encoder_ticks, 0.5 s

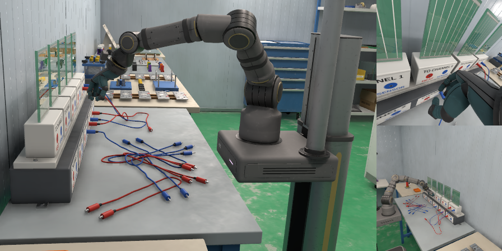R joints -56 42 -75 96 43 40 36, 584 -13 159, 22 29 -93, 56 -82 -12, 9, tips 15 24 90, 14 55 91, 5 36 62. Torso joints 537. Base. Camera 502 1276 439, -16 -95 -26, -99 15 5
1412,2529,1192,3144,2537,2506,2454,9,15,24,90,14,55,91,5,36,62,537,0,0,2048

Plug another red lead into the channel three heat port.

1559,2285,1446,3312,2642,2477,1815,10,15,24,90,14,55,92,5,37,62,537,0,0,2048
